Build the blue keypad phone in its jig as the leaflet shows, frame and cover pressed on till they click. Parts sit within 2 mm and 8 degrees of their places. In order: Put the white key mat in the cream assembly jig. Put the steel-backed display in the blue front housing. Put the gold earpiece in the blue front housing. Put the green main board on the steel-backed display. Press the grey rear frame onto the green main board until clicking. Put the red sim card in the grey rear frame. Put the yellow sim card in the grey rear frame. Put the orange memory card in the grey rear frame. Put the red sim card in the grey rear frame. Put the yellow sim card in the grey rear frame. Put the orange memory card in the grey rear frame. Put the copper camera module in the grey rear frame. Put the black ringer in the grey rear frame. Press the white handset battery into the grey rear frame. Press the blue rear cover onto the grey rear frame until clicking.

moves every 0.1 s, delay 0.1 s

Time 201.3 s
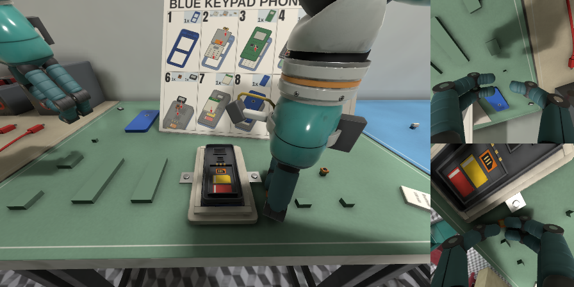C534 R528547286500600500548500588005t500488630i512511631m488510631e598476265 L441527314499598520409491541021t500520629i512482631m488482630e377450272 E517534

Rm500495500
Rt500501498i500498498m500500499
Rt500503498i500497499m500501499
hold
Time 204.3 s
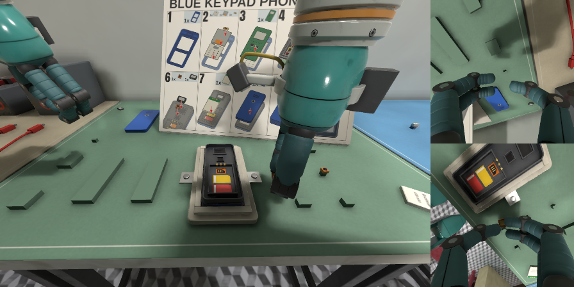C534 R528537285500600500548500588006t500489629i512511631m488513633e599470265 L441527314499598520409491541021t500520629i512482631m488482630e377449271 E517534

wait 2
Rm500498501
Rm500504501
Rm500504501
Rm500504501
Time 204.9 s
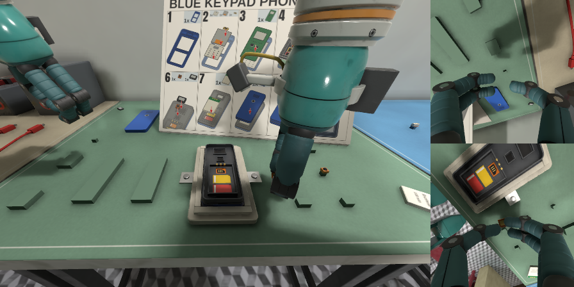C534 R528537285500600500548500588008t500489629i512511631m488516636e599470265 L441527314499598520409491541021t500520629i512482631m488482630e377449271 E517534

Rm500504501
Rm500504501
Rm500504501
Rm500504501
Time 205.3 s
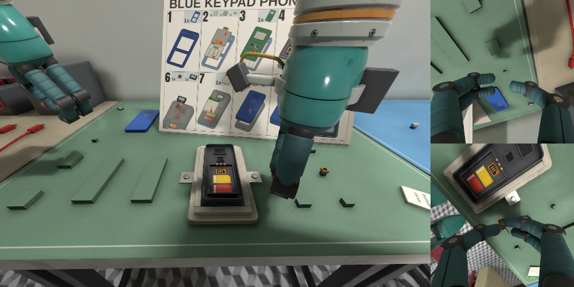C534 R528537285500600499548500588011t500489629i512511631m488522637e599470265 L441527314499598520409491541021t500520629i512482631m488482630e377449271 E517534

Rm500504501
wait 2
R500499500501502502500 L505499499498498497500t500498500i500501500m500501500
R501497500502504505500 L512497497497496493500t500494498i500504498m500504498
R501496500502506507500 L518495495496493489500t500497499i500502499m500502499
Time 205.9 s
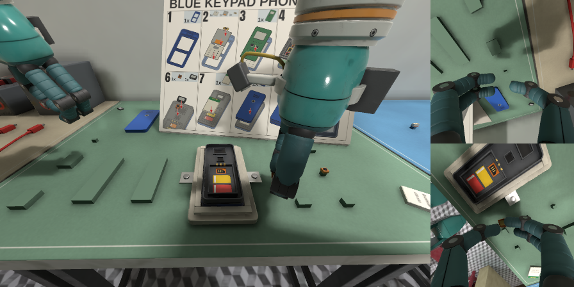C534 R528537285500600500548500588013t500489629i512511631m488526638e600470265 L441527314499598519409491541021t500520629i512482631m488482630e377450272 E517534

R501496501502507509500 L522493494494491486500t500494497i500505498m500505498e502495500
R502494501502510513500 L528492493491489483500t500500501i500501500m500501500
R503493501502514517500 L533491492489488481500t500497499i500504499m500503499
R503492501502516520500 L535492491487488480500t500503503i500498502m500498502
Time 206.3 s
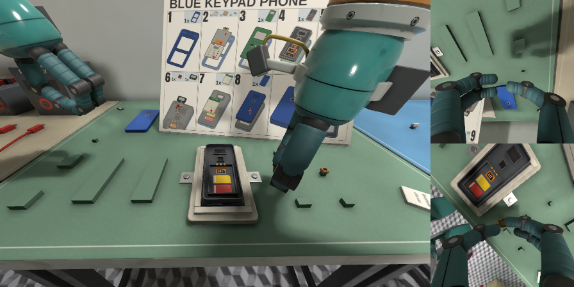C534 R528535286485599504558506581013t500489629i512511631m488526638e607472259 L452524312519598511405515527011t500514627i512486629m488486629e377448271 E517534

R503491501501516522500 L535492490486488480500t500503502
R503490501499516523500e528510466 L536492491485487480500
R503490501498516523500 L536493491484488480500
R502491501497515523500 L536494491484489481500
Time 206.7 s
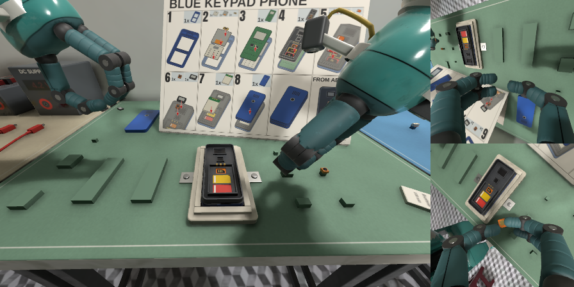C534 R528531286456589512571526565013t500489629i512511631m488526638e621477245 L468520307546589498412546503016t500517629i512484631m488484631e378450273 E517534

R503491502496514524500 L537494491483489482500
R503491502494514525500 L537495490481490482500
R503492502493513525500 L537496490481491482500
R502492502493511525500 L537497490480492482500
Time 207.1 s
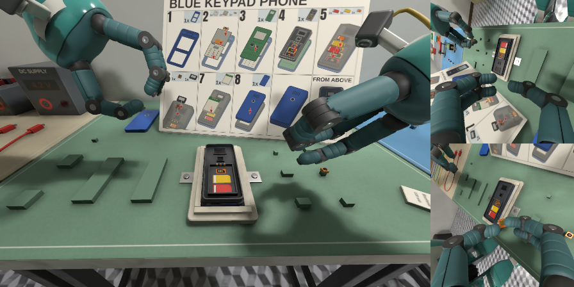C534 R529526287431569520569556546013t500489629i512511631m488526638e629483231 L485517303570570486429566474016t500517630i512484631m488484631e380457278 E517534

R502492503492510525500 L538498490479493483500
R502492503491509525500 L537499491479494484500
R502493503491507526500 L538499491479495483500
R502493503490505525500 L537499491479496484500
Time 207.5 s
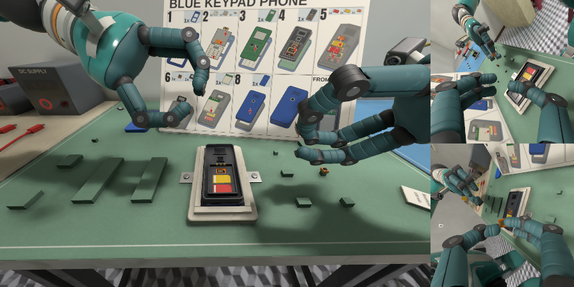C534 R529522288415546525552580530013t500489629i512511631m488526638e631494219 L500516299586547478449569449016t500517630i512484631m488484631e385471284 E517534

R502493503490504524500 L535500491479497485500
R501494502492503521500 L531500492482499487500
R501496502493502518500 L527501493484499489500
R501496502494501514500 L520500495488499491500
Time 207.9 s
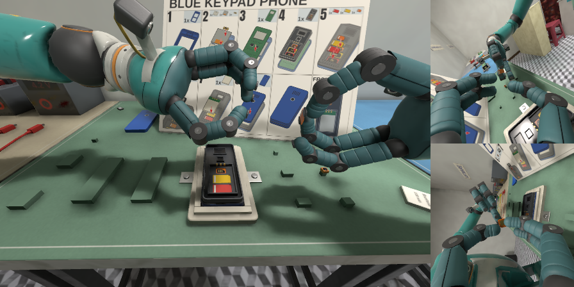C534 R530518290405513527517598512013t500489629i512511631m488526638e625509210 L518515295595515472469557424016t500517630i512484631m488484631e394492287 E517534

R500497501495500510500 L514500496492500494500
R500498501498500506500 L508500498496500497500
hold
hold
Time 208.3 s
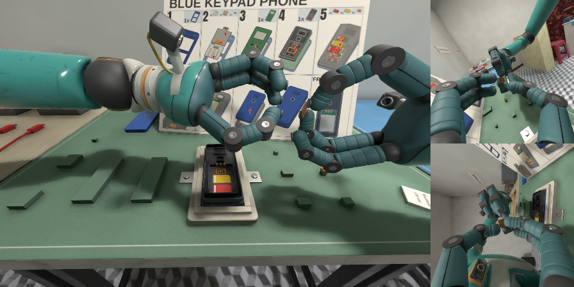C534 R530516290404500528501600505013t500489629i512511631m488526638e621516208 L525515293596502471474550417016t500517630i512484631m488484631e399502286 E517534

L499500500500500500500
hold
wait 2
L505500499500500502500
L510500498501499503500
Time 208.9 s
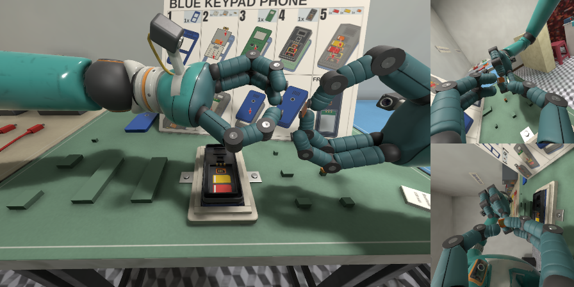C534 R530516290404499528501600505013t500489629i512511631m488526638e621516208 L524515293596501471474549417016t500517630i512484631m488484631e399502286 E517534

R500500500 L513499497501498503500
L512500497500498503500
L507499499500499502500
L502500500
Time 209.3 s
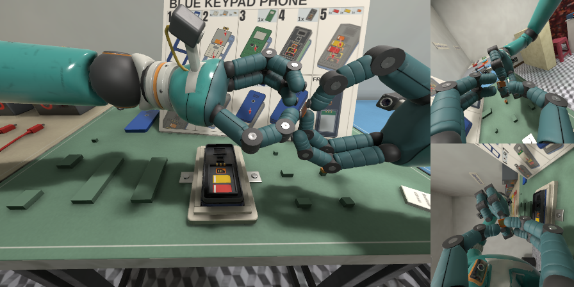C534 R530516290404499528501600505013t500489629i512511631m488526638e621516208 L529515292596506474474549417016t500517630i512484631m488484631e402500289 E517534

hold
hold
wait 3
L502500500
L503500499
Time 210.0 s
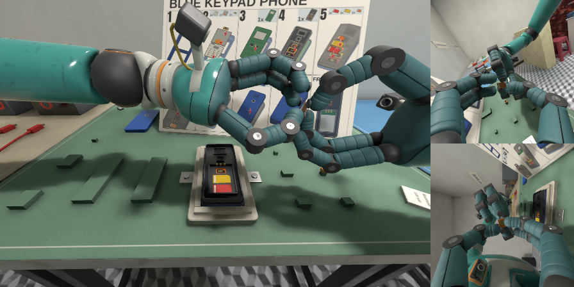C534 R530516290404499528501600505013t500489629i512511631m488526638e621516208 L530515292596507474474549417016t500517630i512484631m488484631e402499290 E517534

hold
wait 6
Lt500494500i500505500m500505500
hold
Li500505500m500505500
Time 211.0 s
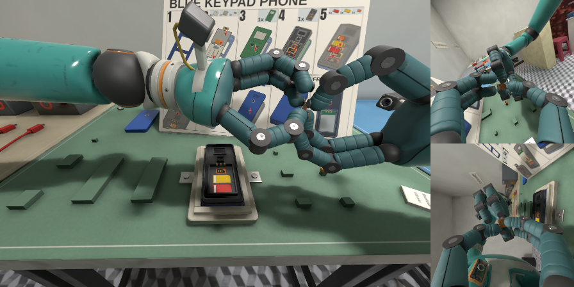C534 R530516290404499528501600505013t500489629i512511631m488526638e621516208 L531515292596507474474549417015t500516630i512485631m488485631e403499290 E517534

Lt500501500i500505500m500501500
L501500500i500505500
Li500505500
Lt500499499i500501499m500502499
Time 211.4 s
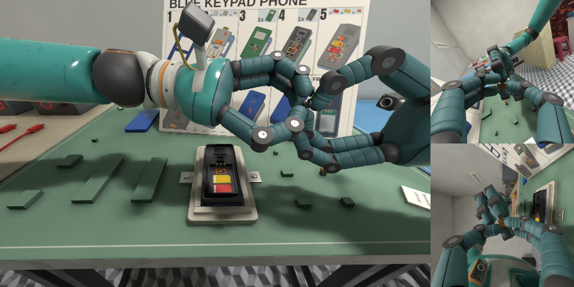C534 R530516290404499528501600505013t500489629i512511631m488526638e621516208 L531515292596507474474549417008t500513630i512490631m488487632e403499290 E517534

Rm500504501 Lt500497498i500501498m500503498
Lt500496498i500502498m500504498
Rm500504501
Rm500504501 Li500501500
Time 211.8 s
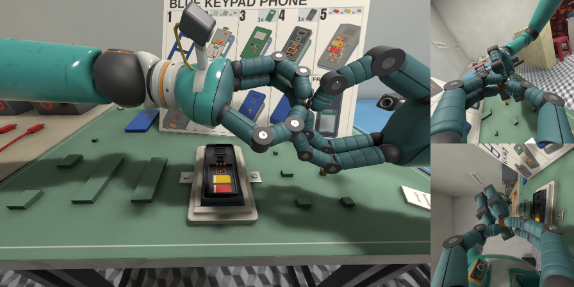C534 R530516290404499528501600505014t500489629i512511631m488529639e621516208 L531515292596507474474549417006t500513629i512493629m488487631e403499290 E517534

hold
hold
Rt500497500i500499499m500498491
Rm500495491
Rm500494493
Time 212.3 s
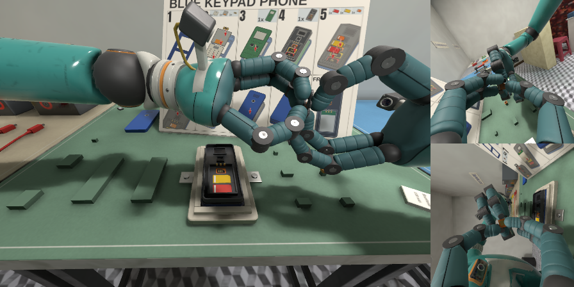C534 R530516290404499528501600505016t500488629i512511631m488531638e621516208 L531515292596507474474549417006t500513629i512494629m488487631e403499290 E517534

Rt500497501m500493498
Rm500487499
Rt500499500i500503500m500499499
Rt500502499i500501499m500500499
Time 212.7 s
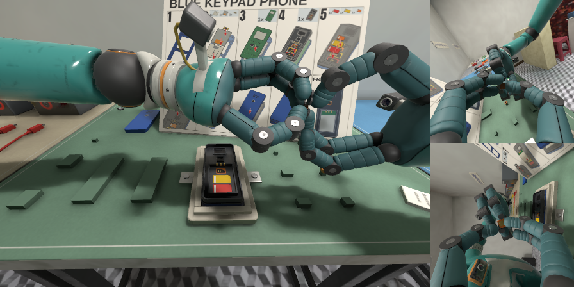C534 R530516290404499528501600505014t500485629i512510631m488522631e621516208 L531515292596507474474549417005t500513629i512494629m488487631e403499290 E517534

Rt500503498m500502499
Rt500499500i500502500m500496500
Rt500498501
R501500500m500496501
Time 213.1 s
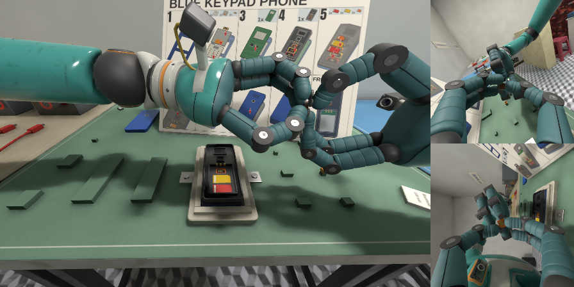C534 R530516290404499528501600505013t500487628i512512630m488521630e621516208 L531515292596507474474549417005t500513629i512494629m488487631e403499290 E517534

R503500499m500495501
R506500498m500500499
R508500497t500503499i500498499m500499499
R511501496t500501500i500501500m500498500
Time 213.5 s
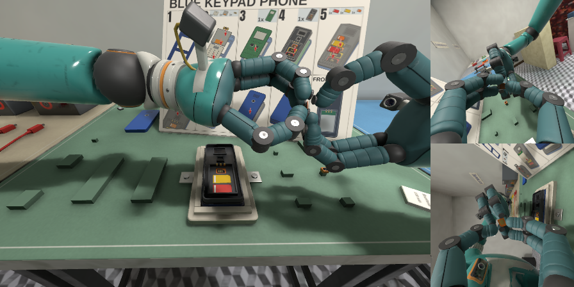C534 R531516290404499528501600505013t500485629i512514630m488517631e621516207 L531515292596507474474549417005t500513629i512494629m488487631e403499290 E517534

R514501496t500499500i500501500
R512500497t500499501
Rt500499500
R501500500
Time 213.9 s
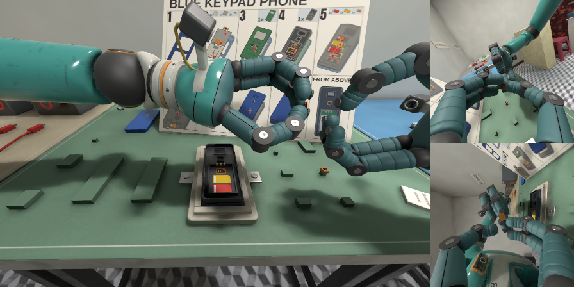C534 R537516288404499528501600505012t500485629i512514630m488515631e622515204 L531515292596507474474549417005t500513629i512494629m488487631e403499290 E517534

hold
hold
R501500501497500498500 L499501500505500501500
R502501501494500495500 L498501500510500501500
R503502502492500493500 L497501500515501501500
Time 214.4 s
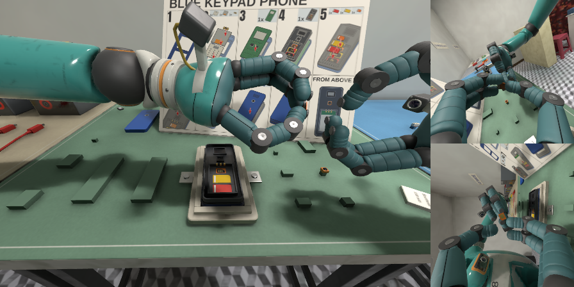C534 R537516288404501528502600503013t500485629i512514630m488514631e623514204 L531515292596508474474551418005t500513629i512494629m488487631e403499290 E517534

R504502502489501491500 L496503500521503502500
R505502503486502488500 L494504501529505503500
R506503503483502487500 L493504501535507503500
R507504504482503486500 L493505501539510504500
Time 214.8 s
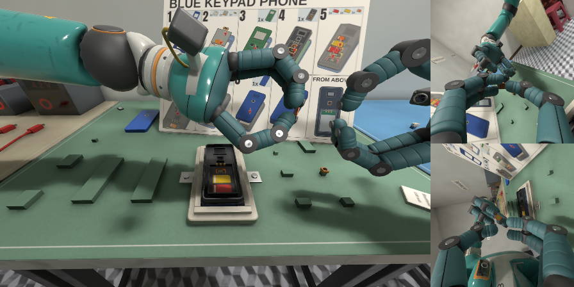C534 R539518290406522527518597484013t500485629i512514630m488514631e630502208 L528517292594522475468577445005t500513629i512494629m488487631e402492293 E517534

R507504504482505485500 L492506502539512504500
R507504504482506484500 L492505501538514504500e502471508
R507505504482506484500 L492505501538515504500e504472507
R506504503483507484500 L492505502538517504500e505473507
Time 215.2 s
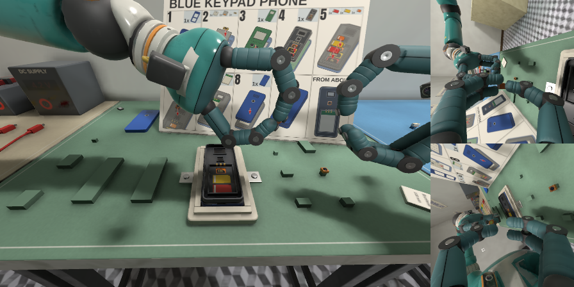C534 R543521291417550524537582457013t500485629i512514630m488514631e634483216 L525519293587542476458591505005t500513629i512494629m488487631e402478297 E517534

R506505504483509484500 L493505502536520505500e507477507
R506506504484510484500 L493505501535522506500
R505505504485510484500 L492504501534523506500
R505506503485511483500 L492505501533524506500
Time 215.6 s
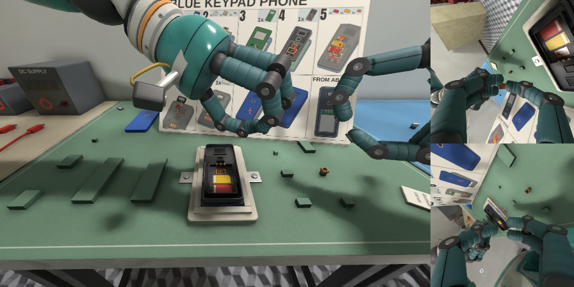C534 R546523293432571520546562436013t500485629i512514630m488514631e633469225 L522521293578559478461573557005t500513629i512494629m488487631e405468300 E517534

R505506504486512483500 L493506501531526506500
R505506504487513483500e485482527 L493505501529528506500
R505507504488513483500 L493505501528530507500
R504507504489513482500 L493505501526531508500
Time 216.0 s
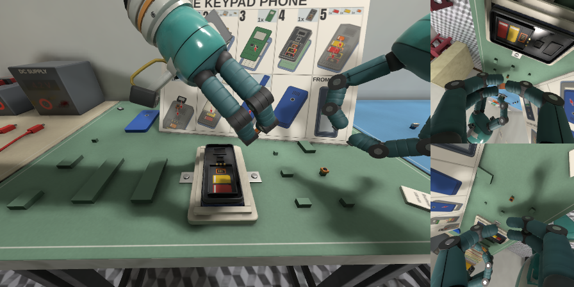C534 R549527295459590512544532416013t500485629i512514630m488514631e628462236 L518524294562577483492528596005t500513629i512494629m488487631e409463302 E517534

R504507503490513482500 L493505501525532508500
R503506503492512484500 L493505501523533508500
R503506502493511486500 L493505501521534509500e519488506
R502505502495509488500 L494505501519535509500e520488506
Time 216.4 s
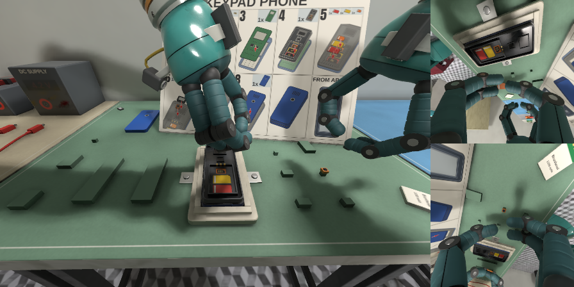C534 R551530296485599504532509406013t500485629i512514630m488514631e620457248 L514527295544589488539493592005t500513629i512494629m488487631e415459305 E517534

R502504502497507491500 L494505501518536509500e520490506
R501504501498505493500 L493507501516537510500e522493506
R501502501498503495500 L493506501514538511500t500497499m500505497e523493505
R500500500499502497500 L494505501511538512500e524493504
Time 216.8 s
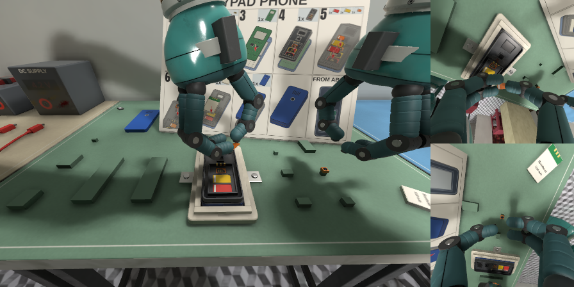C534 R552532297498600501523501403013t500485629i512514630m488514631e614456254 L511530295524597493583483553005t500513629i512494629m488487631e424455307 E517534

L495507500509538512500e526495504
R500500500 L497507500507534511500
L498508500505528509500
L499510500503518506500
